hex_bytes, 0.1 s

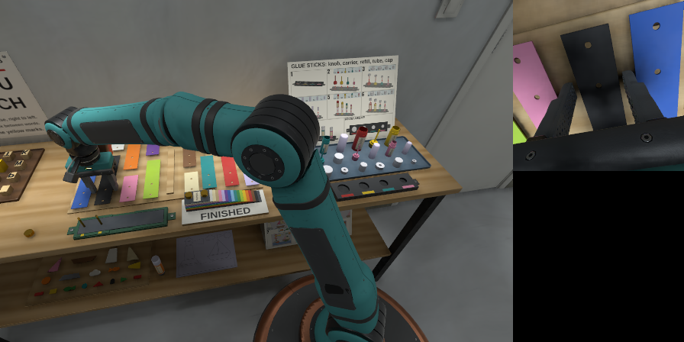R -449 643 558, 0 100 0, -98 0 -20, 52. Camera 1448, 2 71 71, 100 -2 0

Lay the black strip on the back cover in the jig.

8008008008078057FFA5E
